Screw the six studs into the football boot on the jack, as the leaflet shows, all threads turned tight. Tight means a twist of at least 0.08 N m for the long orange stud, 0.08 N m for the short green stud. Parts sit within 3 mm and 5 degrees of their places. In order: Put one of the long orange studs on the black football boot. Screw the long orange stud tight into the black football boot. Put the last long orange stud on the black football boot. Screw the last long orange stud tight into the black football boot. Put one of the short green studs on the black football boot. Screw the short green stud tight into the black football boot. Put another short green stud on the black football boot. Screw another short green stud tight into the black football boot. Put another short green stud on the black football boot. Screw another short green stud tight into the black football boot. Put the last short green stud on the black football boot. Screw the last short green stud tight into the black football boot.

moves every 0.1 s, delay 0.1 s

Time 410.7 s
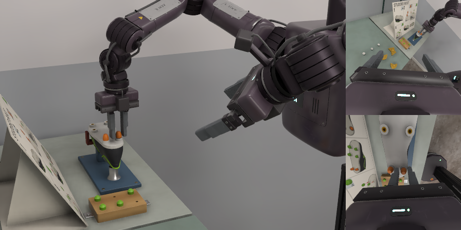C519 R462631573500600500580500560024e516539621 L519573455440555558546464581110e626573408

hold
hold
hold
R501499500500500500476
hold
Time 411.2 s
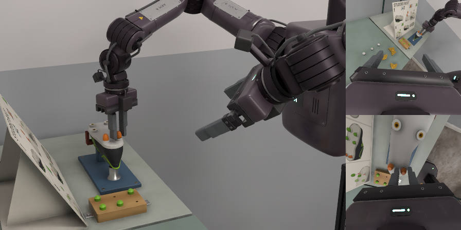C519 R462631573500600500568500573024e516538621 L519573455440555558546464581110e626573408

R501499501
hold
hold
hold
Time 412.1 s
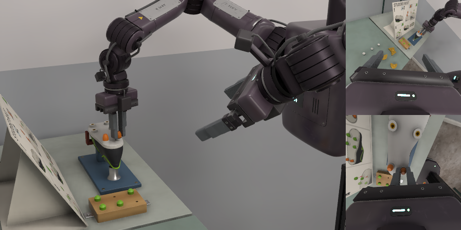C519 R462631573500600501579500561016e516539621 L519573455440555558546464581110e627573408

R501500501499553501500
R501499500499554501500
R500499500499554501500e497506501
R500499500499554500500
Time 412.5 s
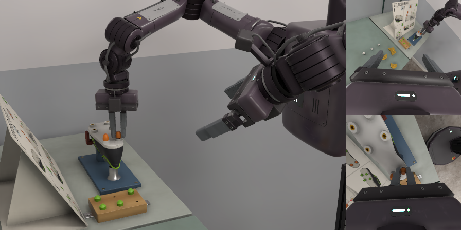C519 R462631573500600500599500484016e515543623 L519573455440555558546464581110e627573408

R500499501499554501500
R501500501500554501500
R501500501500554500500e497506499
R500500501499554500500
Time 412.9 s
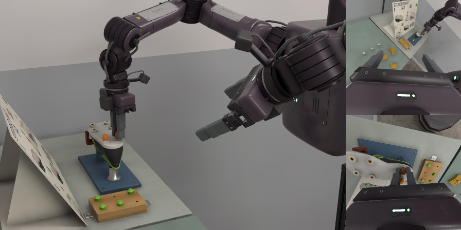C519 R462631573500600500554500416016e514546624 L519573455440555558546464581110e627573408

R500500501499554501500e499502499
R500500501499554501500e500497498
R500500501499554500500
R500500501499554500500e498501498
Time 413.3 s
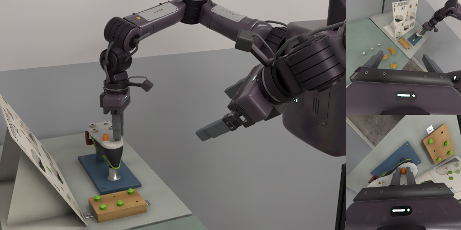C519 R462631573500600500474500403015e514547624 L519573455440555558546464581110e627573408

R500500501499554501500e500497498
R500499501499554501500
R500499501499554501500e499502499
R500500501499554500500e500497498
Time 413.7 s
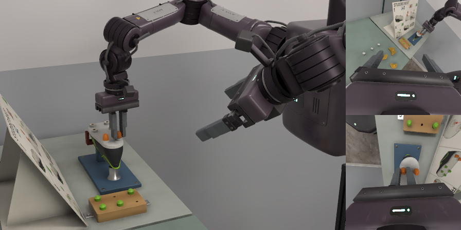C519 R462631573500600500411500455016e514547624 L519573455440555558546464581110e627573408

R500500501499554501500
R500499501500554501500e498503499
R500499501499554500500e499498497
R500499501499554500500
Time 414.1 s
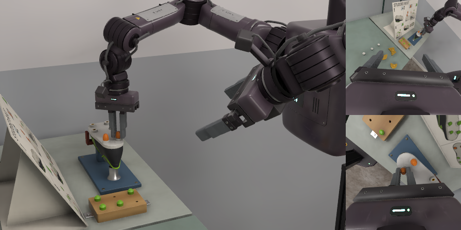C519 R462631573500600500407500536016e514548624 L519573455440555558546464581110e627573408

R501500501500554501500e499502499
R501500501500554501500e500496497
R501500501499554500500
R501500501499554500500e498503499
